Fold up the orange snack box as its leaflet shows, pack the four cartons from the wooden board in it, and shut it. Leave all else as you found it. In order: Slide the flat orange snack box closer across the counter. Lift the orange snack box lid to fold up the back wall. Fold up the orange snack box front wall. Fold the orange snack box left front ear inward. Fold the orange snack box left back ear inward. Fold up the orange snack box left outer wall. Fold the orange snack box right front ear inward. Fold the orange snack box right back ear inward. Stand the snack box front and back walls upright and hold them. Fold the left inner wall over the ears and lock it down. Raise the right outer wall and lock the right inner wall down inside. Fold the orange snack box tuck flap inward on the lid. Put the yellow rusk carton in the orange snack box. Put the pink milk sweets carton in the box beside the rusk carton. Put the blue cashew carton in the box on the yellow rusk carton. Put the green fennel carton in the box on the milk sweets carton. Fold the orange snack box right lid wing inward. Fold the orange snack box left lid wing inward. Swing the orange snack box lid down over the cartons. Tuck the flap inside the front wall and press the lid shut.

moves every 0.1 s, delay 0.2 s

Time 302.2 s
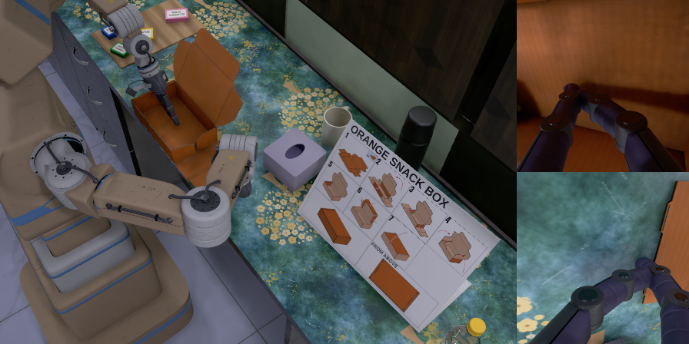C553 R481798457489595529442471576000t500533633i500539654e471716388 L431795526529592475449537578000t500483644i500471658e372711577

Ri500473497 Li500508500
Ri500470496 L499500500i500508500
Ri500468495 L499503500t500481483
R499500500t500501500i500465494 L498505500i500506500
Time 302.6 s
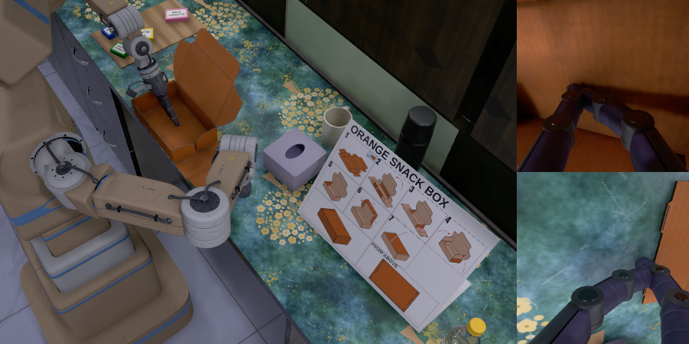C553 R481798457489595529442470576000t500533633i500538654e471716388 L431796526529592475449537578000t500485643i500474658e372712577

Ri500462493 L498506500t500485486i500505500
L498507500t500486487i500508500
Ri500464494 L499507500i500517499
Lt500487489i500521498
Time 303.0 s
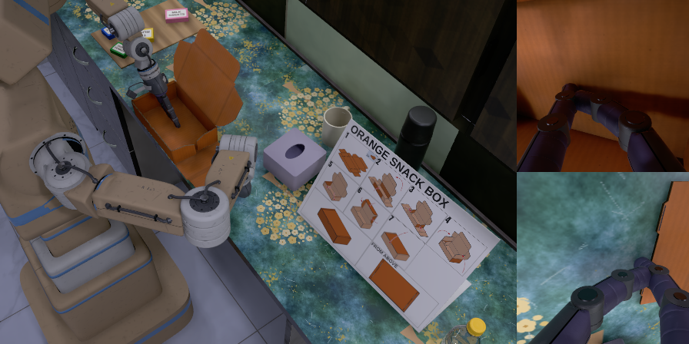C553 R481798458489595529442470576000t500532634i500537654e471716388 L431797527530592475450538578000t500481640i500469658e372713578

Rt500502499 Li500523498
Li500526496
Lt500487489i500523496
Li500530493
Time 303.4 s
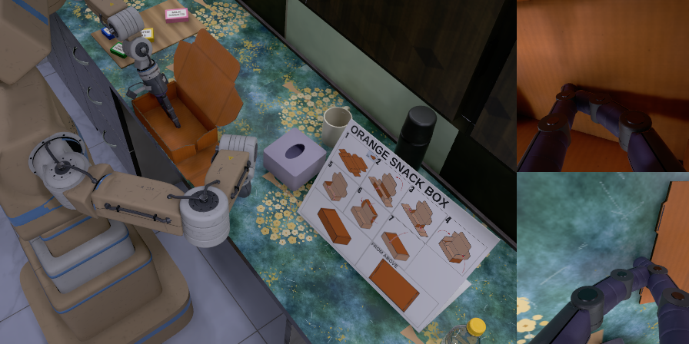C553 R481798458489595529442470576000t500532634i500537655e471716388 L432797527531591473450539577000t500481640i500469658e371713578

R499500500t500502499 L498507500t500487490i500532491
R498500501 L498508501i500535490
R497500502i500470495 L497509502t500489491i500538488
R497500503i500473495 Lt500490491i500539489
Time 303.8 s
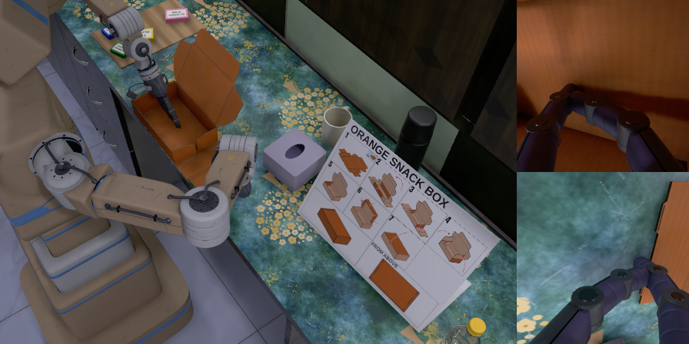C553 R481798458489595529442470576000t500531635i500536655e471716388 L432797526531591473450540577000t500477638i500470657e371713578

R496500504i500481497 Lt500491492i500540489
R496500505i500483497 Lt500491491i500542489
R496500505 Lt500489489i500544488
R496499504 Lt500492492i500547487
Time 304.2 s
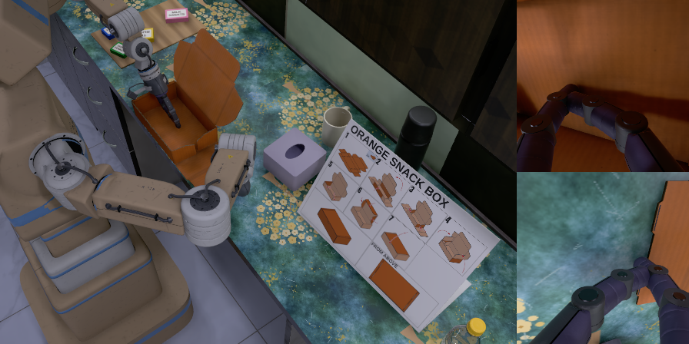C553 R480798459489595529442470576000t500532634i500537654e472716389 L432797526531591472451540577000t500476637i500470656e371714579

R495499505 Lt500492491i500546488
R499499500i500484499 Lt500490490i500545489
Rt500502498 Li500544489
Ri500484500 Li500543489
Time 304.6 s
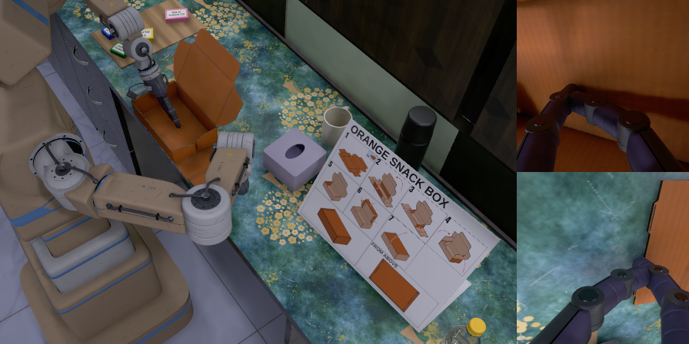C553 R480798459489595529442471576000t500532635i500537654e472716390 L432797526531591472451541577000t500478638i500471657e371714579

Rt500501497 Lt500490491i500543489
Lt500488490
Lt500490491i500542488
R498500501i500482499 Lt500488490
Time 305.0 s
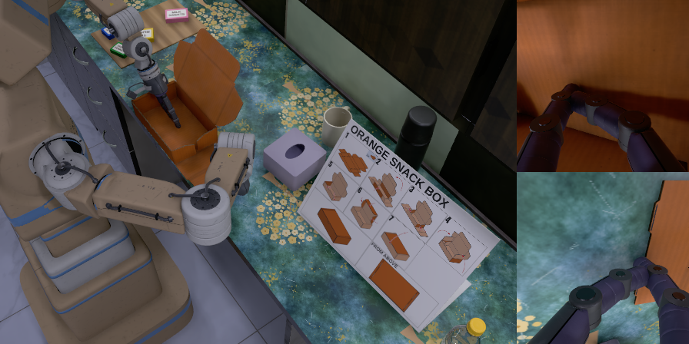C553 R480798459489595529442470576000t500530634i500536655e472716389 L432797526531591472451541577000t500478638i500471657e371714579

R497500503499500499500i500480498 Lt500490491
R497498503i500477498 Lt500488490i500542489
R497496503t500504497i500475497
R498494502i500481498 Lt500490491
R498491502t500505496i500486499 Lt500489490i500541490
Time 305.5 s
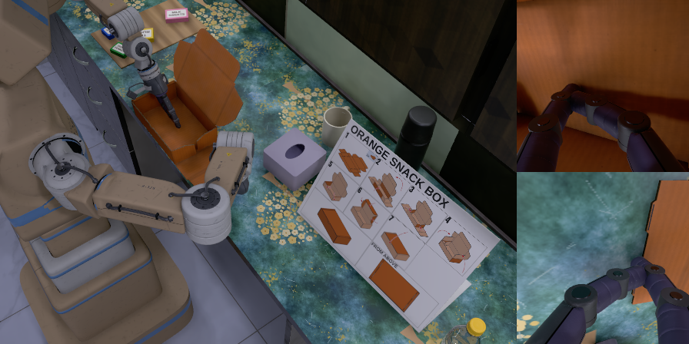C553 R479797460490595529442471576000t500529635i500534655e472716390 L432797526531591472451541577000t500478638i500471657e371714579

R497488503i500487499 Lt500491491
R496487504t500504496 Lt500490490i500541491
R496487505i500488500 Lt500489489i500540491
R495487507i500488500 Lt500489490
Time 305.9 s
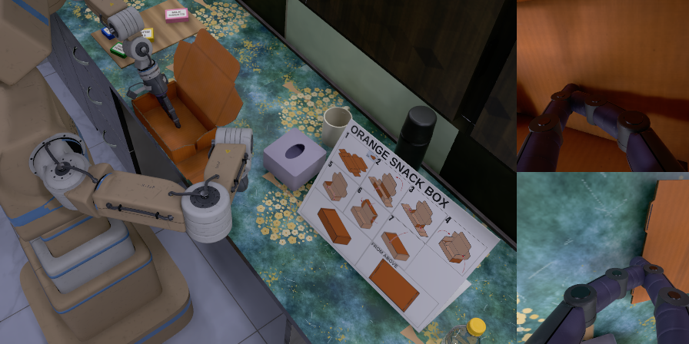C553 R479795460490595528442472576000t500528636i500533655e472715390 L432797526531591472451541577000t500478638i500471657e371714579

R494486508t500505495i500486500
R493485510t500506493i500488500 Lt500488490i500540490
R492486511t500507493i500486500 Lt500489491i500540489
R491487512t500506494i500483499
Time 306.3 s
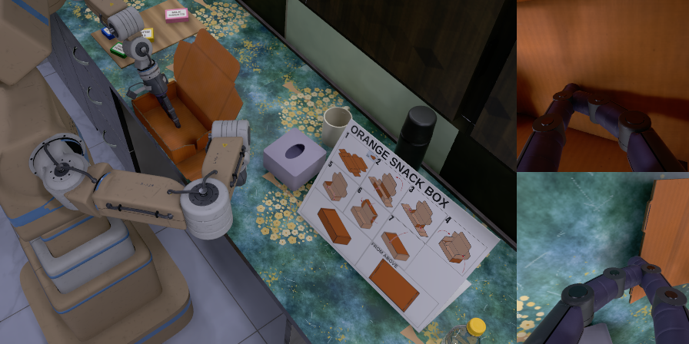C553 R478790461490596528442472577000t500526636i500531656e472712391 L432797526531591472451540577000t500480639i500471658e371714579

R490489513t500507494 Li500541489
R489490515t500508493i500482499
R494494508502500502500i500481499
R504498494506500504500i500482498
